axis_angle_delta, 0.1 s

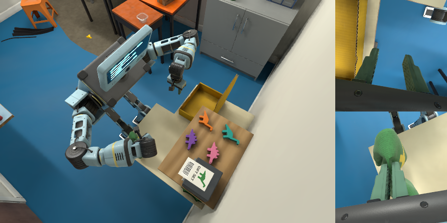R 448 -222 963, -58 10 -81, 18 98 0, 6. L 407 198 902, 0 0 -100, -100 0 0, 40. Base. Camera 801 -372 1936, -30 35 -89, 80 60 -3

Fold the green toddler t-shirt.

right position: 0.2 -0.4 0.5; rotation: 0.00 0.00 -1.00 6.5; gripper: 0.5
left position: 0.0 0.0 0.0
